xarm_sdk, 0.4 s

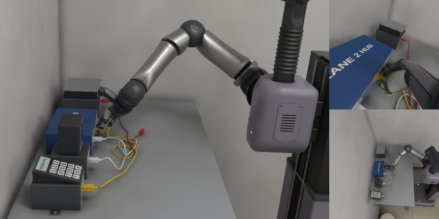R 583 -141 45, 52 17 -84, 5 -98 -17, 10, tips 11 31 103, 18 53 105, 5 53 104, -8 36 47. Base. Camera 494 1254 649, -8 -93 -35, -100 6 6
arm.set_servo_cartesian([582.9, -140.7, 45.2, -168.7, -31.5, -3.3])
arm.set_gripper_position(102)
arm.move_thumb(11.4, 30.6, 102.7)
arm.move_index(18.4, 52.8, 105.1)
arm.move_middle(5.2, 53.1, 104.4)
arm.move_ring(-8.2, 36.3, 47.3)
base.move(0.0, 0.0, 0.0)

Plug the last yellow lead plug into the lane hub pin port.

arm.set_servo_cartesian([589.3, -136.1, 41.9, -167.9, -31.9, -2.7])
arm.set_gripper_position(0)
arm.move_thumb(19.0, 68.5, 76.8)
arm.move_index(16.2, 28.6, 94.0)
arm.move_middle(3.7, 30.3, 92.0)
arm.move_ring(-8.2, 36.3, 47.2)
